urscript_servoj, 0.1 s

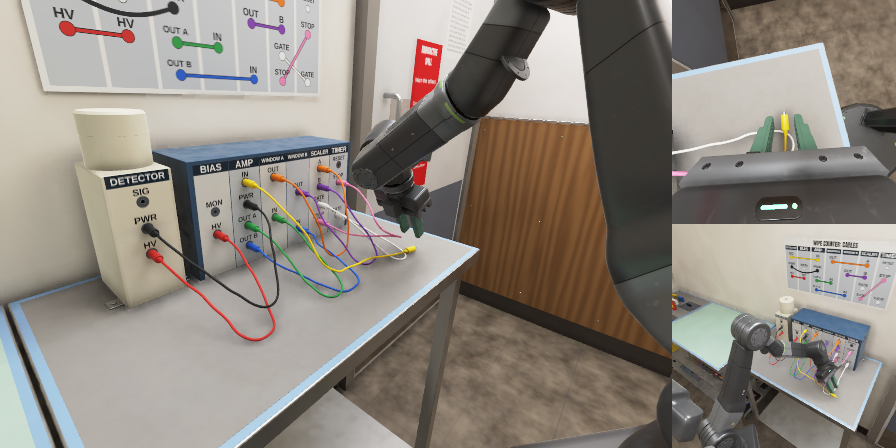R joints 64 39 88 -37 57 106, 144 -542 62, -43 -25 -87, -52 85 1, 28. Torso joints 394. Base. Camera 450 134 345, -18 -92 -36, -98 18 3
servoj([1.1133, 0.6792, 1.5312, -0.6391, 0.9901, 1.8564])
rq_move(189)
set_torso([0.394])
set_base([0.000, 0.000, 0.0000])

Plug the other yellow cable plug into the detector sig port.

servoj([1.1143, 0.7081, 1.5442, -0.6590, 0.9611, 1.8955])
rq_move(201)
